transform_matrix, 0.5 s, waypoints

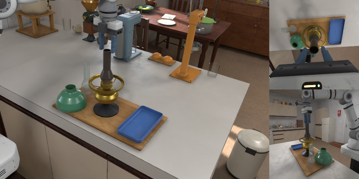R 561 -228 331, -1 0 -100, 0 -100 0, 48. Base. Camera -213 -781 734, 75 39 -53, 51 -86 8
matrix: 1.000 0.003 -0.005 0.561 0.003 -1.000 0.001 -0.228 -0.005 -0.001 -1.000 0.331; gripper: 0.048
base: 0.000 0.000 0.000

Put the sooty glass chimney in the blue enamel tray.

matrix: 1.000 0.003 -0.004 0.561 0.003 -1.000 0.000 -0.227 -0.004 0.000 -1.000 0.299; gripper: 0.040
